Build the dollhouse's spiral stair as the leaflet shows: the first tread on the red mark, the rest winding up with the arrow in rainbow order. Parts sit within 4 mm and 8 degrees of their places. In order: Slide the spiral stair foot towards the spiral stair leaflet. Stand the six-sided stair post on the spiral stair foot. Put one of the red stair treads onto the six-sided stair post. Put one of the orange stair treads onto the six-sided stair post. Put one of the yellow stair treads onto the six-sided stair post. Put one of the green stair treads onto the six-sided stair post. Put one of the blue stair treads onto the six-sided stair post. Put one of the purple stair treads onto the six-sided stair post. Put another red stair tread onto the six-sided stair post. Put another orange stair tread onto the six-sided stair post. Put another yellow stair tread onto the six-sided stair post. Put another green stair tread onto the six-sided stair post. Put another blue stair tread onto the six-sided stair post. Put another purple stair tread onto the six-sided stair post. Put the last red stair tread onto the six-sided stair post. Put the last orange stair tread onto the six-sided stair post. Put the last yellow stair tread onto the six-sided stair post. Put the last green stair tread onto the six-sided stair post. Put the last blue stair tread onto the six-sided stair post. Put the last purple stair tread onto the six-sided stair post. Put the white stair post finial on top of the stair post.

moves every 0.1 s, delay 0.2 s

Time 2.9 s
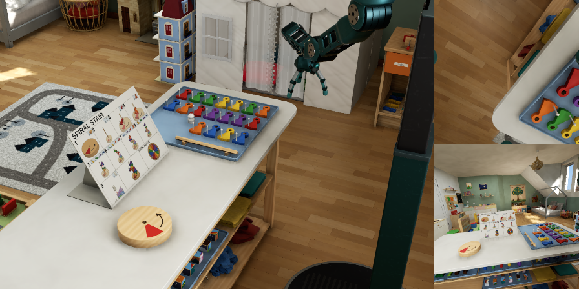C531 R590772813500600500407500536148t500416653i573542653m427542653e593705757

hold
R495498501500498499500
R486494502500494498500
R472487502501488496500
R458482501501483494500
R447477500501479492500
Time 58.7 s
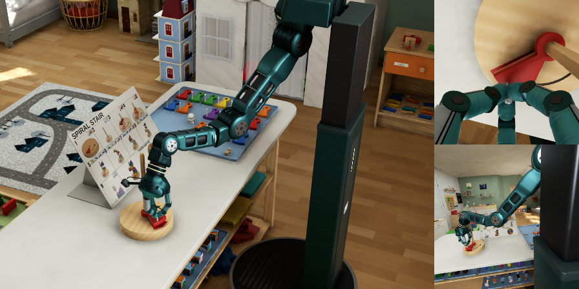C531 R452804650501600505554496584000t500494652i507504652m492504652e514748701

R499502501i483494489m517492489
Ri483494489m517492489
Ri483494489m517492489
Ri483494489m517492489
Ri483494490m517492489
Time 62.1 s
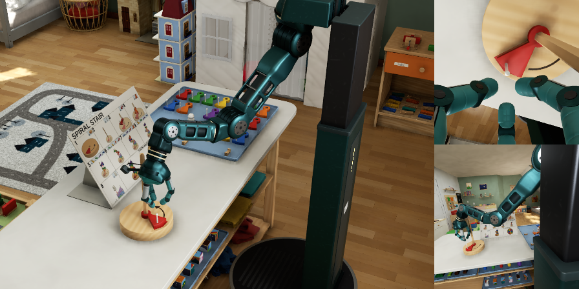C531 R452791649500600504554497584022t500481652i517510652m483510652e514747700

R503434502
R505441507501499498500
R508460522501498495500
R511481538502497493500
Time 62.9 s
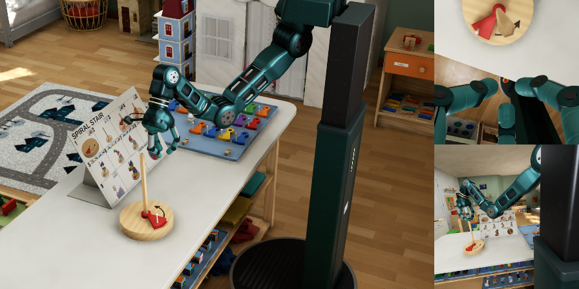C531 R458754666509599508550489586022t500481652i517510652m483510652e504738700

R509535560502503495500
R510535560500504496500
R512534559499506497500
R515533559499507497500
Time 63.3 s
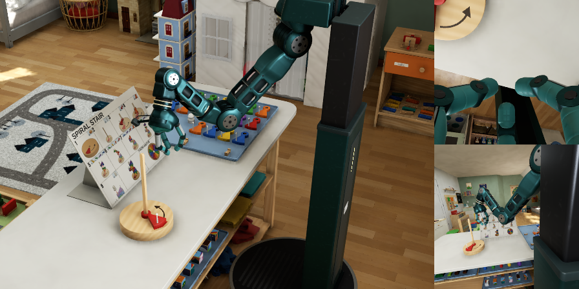C531 R463768693517598510551482584022t500481652i517510652m483510652e508750716

R519530559499507498500
R523528558499508498500
R526526558499509498500
R527524559498510499500
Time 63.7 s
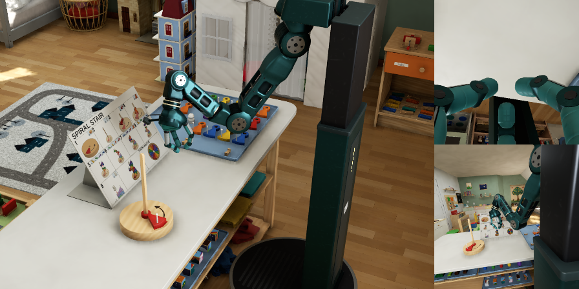C531 R470782719521598506559482579022t500481652i517510652m483510652e519761732

R529521559498511499500
R530518558498513500500
R530515559498514501500
R531513560499514501500
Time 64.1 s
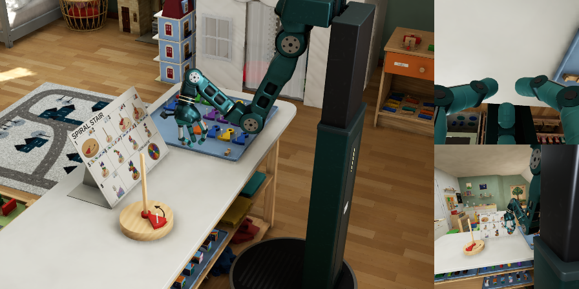C531 R482792744523597498571484568022t500481652i517510652m483510652e534768742

R531510560499515502500
R530508561500516502500
R530506562501515502500
R531505562501515502500
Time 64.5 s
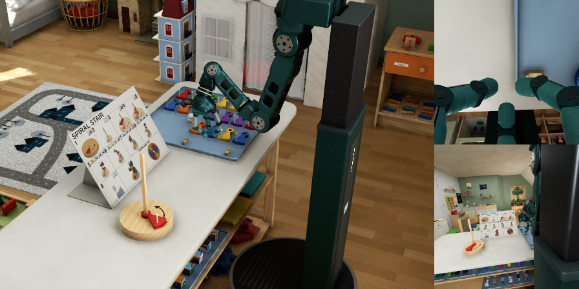C531 R496797770518598490585489551022t500481652i517510652m483510652e545770749

R533504561501514502500
R535503559502513502500
R538502558502513501500
R539501557501513500500
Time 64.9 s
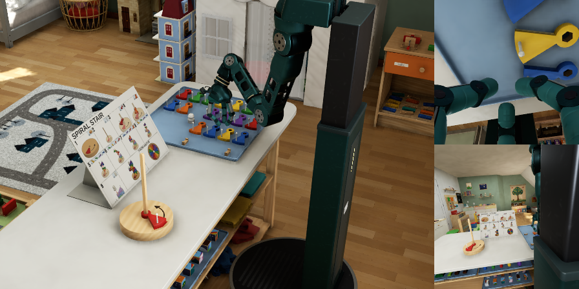C531 R510800797512598486595493531022t500481652i517510652m483510652e549770757

R539501556502513501500
R539501557504513502500
R538501557506514502500
R537501557508515502500
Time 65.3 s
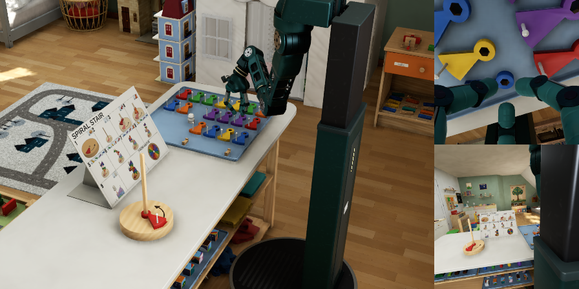C531 R527801821507599486599495511022t500481652i517510652m483510652e554766770

R536502553509514502500
R533505546508513502500
R524511532506509501500
R514515519504505500500
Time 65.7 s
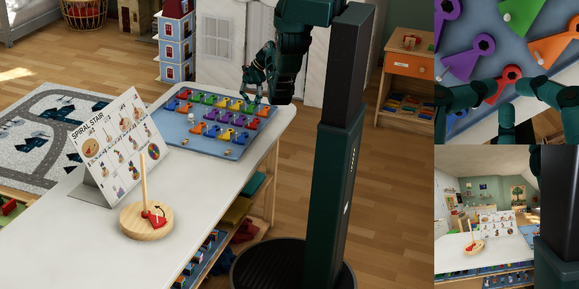C531 R541802842501600494600498491022t500481652i517510652m483510652e561761781

R506510508503502499500
hold
R499500500
hold
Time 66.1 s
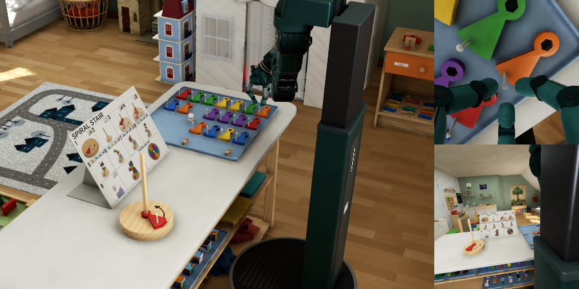C531 R549807852500600500598500482022t500481652i517510652m483510652e564759784

hold
hold
R499504500
R499507500
R500506500
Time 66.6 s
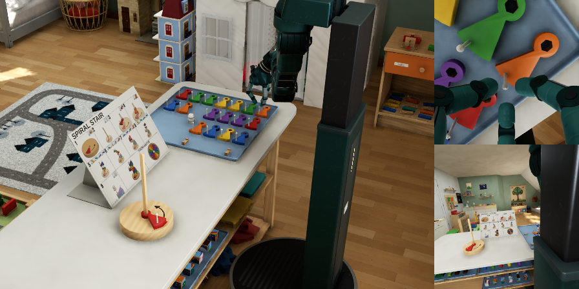C531 R548807852500600500598500482022t500481652i517510652m483510652e564759784

hold
R500500500
hold
R500501500t500501500i498499500m502499500
R500509500500501500500t500504500i496498500m504498500
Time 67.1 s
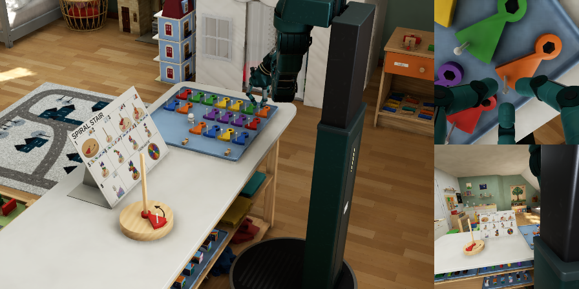C531 R548809852500600500598500482022t500481652i517510652m483510652e564759783

R500516500
R500513500t500504500i496498500m504498500
R500506500t500504500i496498500m504498500
Ri496498500m504498500
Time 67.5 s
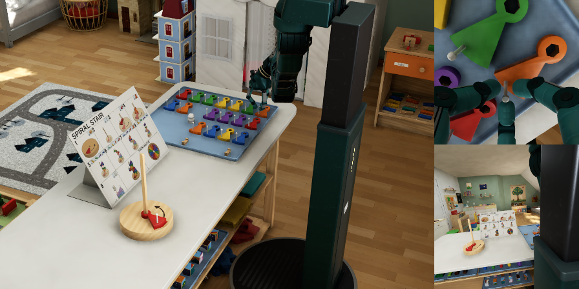C531 R548813852500600500598500481015t500484652i514508652m486508652e564759783

R500499499t500504501i496497500m504498500
R500495500t500504501i496497500m504498500
R500489500t500504500i495497500m504498500
R500479500t500506500i495497500m504497500
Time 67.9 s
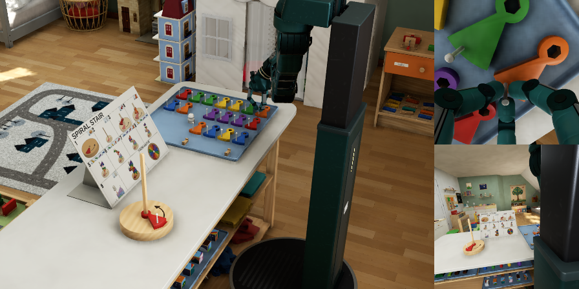C531 R548814852500600500598500481006t500489652i509505653m490506652e564759783

R500470500t500503498i497498498m503498498
R500463500t500508495i491495493m509495493
R500461500t500512493i485491489m515491489
R500469500t500513493i484491489m516491489
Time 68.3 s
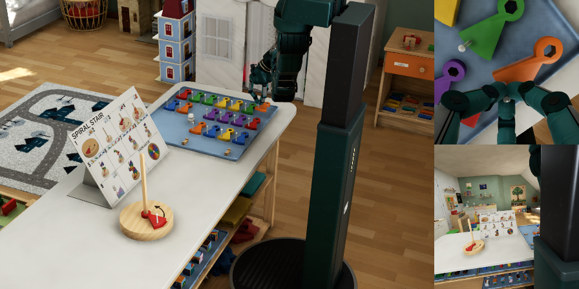C531 R548804852500600501598500481001t500491653i507504653m492505653e564759784

R500480500
R500490500
hold
hold
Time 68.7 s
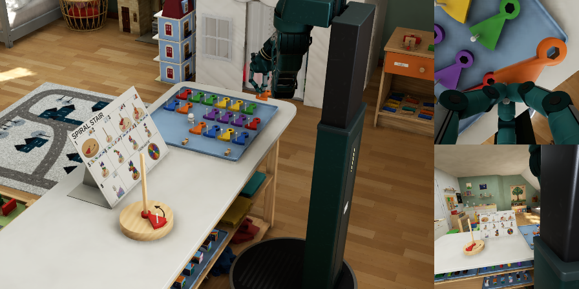C531 R548792852500600501598500481000t500492652i506503652m493504652e564757787

R500499500
R500495500e500495500
R500487500e500487500
R500480500e500481500
R500477499e500479500
